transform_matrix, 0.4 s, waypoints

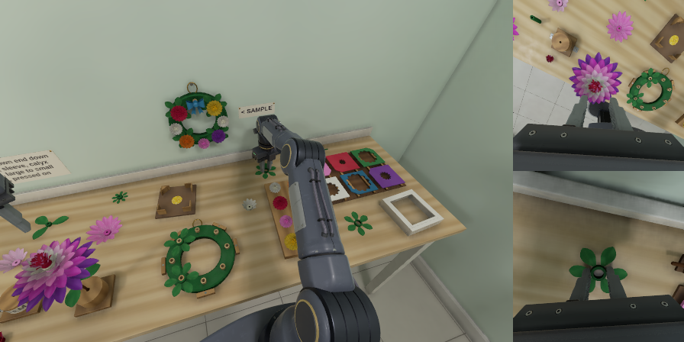R 650 -404 19, -1 0 -100, 8 -100 0, 26. L 447 267 343, 0 0 -100, 20 -98 0, 36. Base. Camera 45 -38 722, 62 -33 -72, -47 -88 0
right matrix: 0.996 0.084 -0.006 0.650 0.084 -0.996 0.004 -0.404 -0.005 -0.005 -1.000 0.019; gripper: 0.026
left matrix: 0.980 0.198 -0.004 0.447 0.198 -0.980 -0.002 0.267 -0.005 0.001 -1.000 0.343; gripper: 0.036
base: 0.000 0.000 0.000

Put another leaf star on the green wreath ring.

right matrix: 0.996 0.084 -0.004 0.644 0.084 -0.996 0.004 -0.396 -0.004 -0.004 -1.000 0.080; gripper: 0.023
left matrix: 0.980 0.198 -0.004 0.447 0.198 -0.980 -0.003 0.267 -0.005 0.002 -1.000 0.343
